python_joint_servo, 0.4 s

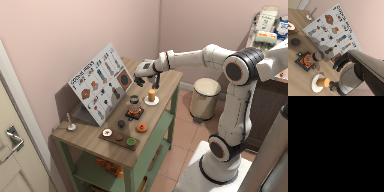R joints 24 -1 124 5 17 -49, 565 -228 153, 3 -36 -93, 100 9 0, 49, tips 21 31 177, 33 101 178, 9 102 178, -14 57 94, -30 56 84. Torso joints 511. Base. Camera 28 691 1057, 38 -62 -68, -85 -52 0
arm.servo_j([0.427, -0.011, 2.160, 0.090, 0.301, -0.857])
arm.gripper.move(0.049)
arm.move_thumb(0.021, 0.031, 0.177)
arm.move_index(0.033, 0.101, 0.178)
arm.move_middle(0.009, 0.102, 0.178)
arm.move_ring(-0.014, 0.057, 0.094)
arm.move_little(-0.030, 0.056, 0.084)
torso.move(0.511)
base.move(0.000, 0.000, 0.000)

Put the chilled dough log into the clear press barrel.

arm.servo_j([0.514, 0.005, 2.173, 0.652, 0.346, -1.664])
arm.move_little(-0.029, 0.056, 0.085)
